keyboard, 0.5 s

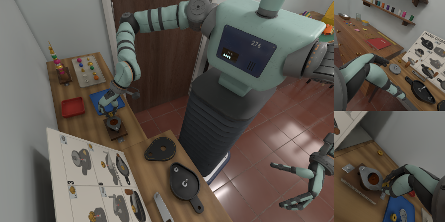R -191 540 438, 0 100 0, -90 0 -44, 8, tips 14 28 104, 21 50 105, 4 48 105. L 342 447 142, -88 45 12, 4 -19 98, 81, tips 13 10 103, 18 -89 104, 3 -89 105. Base. Camera 601, 6 76 65, 100 -8 0

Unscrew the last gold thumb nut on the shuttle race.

R> f1 q54 x8 thumb -2 0 1
